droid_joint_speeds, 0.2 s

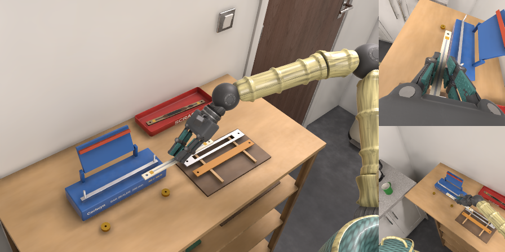R joints 142 48 47 117 -33 -34 143, 679 -76 136, 22 70 -68, 96 -29 0, 19. Torso joints 462. Base. Camera 249 663 1054, 35 -64 -68, -83 -55 9

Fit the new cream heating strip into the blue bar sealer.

[-0.23, -0.41, 0.21, -0.36, 0.13, 0.06, 0.03, 0.92, -0.004, 0.000, 0.000, 0.00]
